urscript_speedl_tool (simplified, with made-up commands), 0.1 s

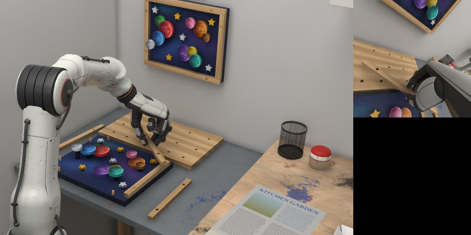R -63 798 1385, 1 100 -2, 92 0 38, 13, tips 22 51 176, 33 85 177, 9 85 178, -14 60 80, -31 60 73. Base. Camera 886, 2 46 89, 100 -3 0

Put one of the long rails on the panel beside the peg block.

speedl(in_tool([0.111, -0.046, 0.000, 0.03, 0.01, -0.73]), a=5)
rq_move(255)
set_thumb([0.000, 0.000, 0.000])
set_index([0.000, 0.000, 0.000])
set_middle([0.000, 0.000, 0.000])
set_ring([0.000, 0.000, 0.000])
set_little([0.000, 0.000, 0.000])
set_base([0.000, 0.000, 0.00])
